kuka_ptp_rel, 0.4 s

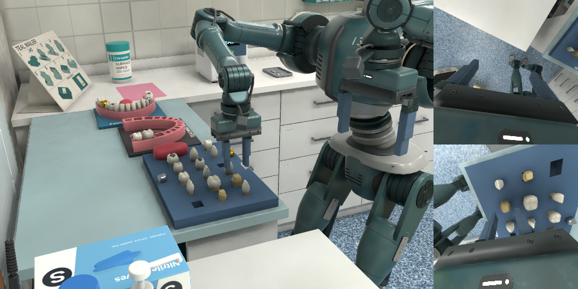R joints 105 14 -109 93 -76 74 -3, 441 -9 82, 0 0 -100, 98 -21 0, 37. L joints 120 68 -95 108 -72 108 -137, 391 329 251, 0 0 -100, 0 -100 0, 110. Torso joints 420. Base. Camera 953 765 530, -47 -79 -40, -85 52 -3

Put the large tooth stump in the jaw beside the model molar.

R: PTP_REL {A1 -2.45, A2 -0.53, A3 -1.57, A4 -0.25, A5 -2.35, A6 -2.19, A7 0.58}
R: GRIP(29.3)
